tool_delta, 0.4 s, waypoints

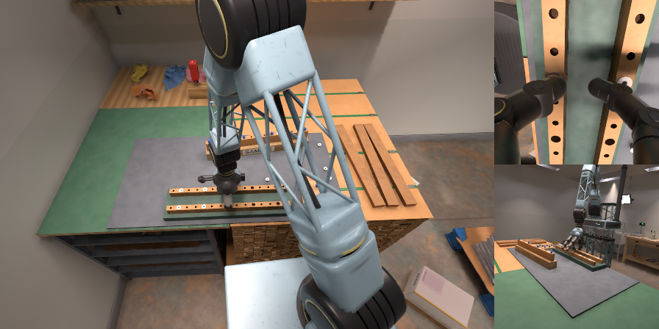R -74 849 479, -1 100 -2, -5 2 100, 22, tips 0 -23 174, 30 125 157, 0 23 178, -30 124 157. Camera 940, 0 80 60, 100 0 0

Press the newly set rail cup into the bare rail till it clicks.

R495505490498499500506t500495504i500499500m500500500r500500500
